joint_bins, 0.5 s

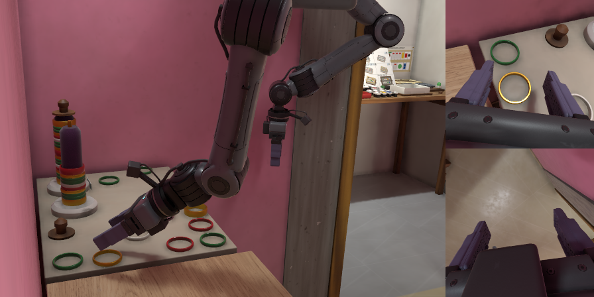R joints -55 9 -12 118 10 -63 6, 80 -215 39, 0 0 -100, 0 -100 0, 94. L joints 21 64 -101 85 46 -18 -101, 379 443 62, 82 0 -58, 0 -100 0, 72. Torso joints 616. Base. Camera 28 1309 519, 14 -95 -29, -99 -15 3

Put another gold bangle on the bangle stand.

128 128 128 128 128 128 128 255 123 107 131 93 125 136 139 196 128 128 128 128
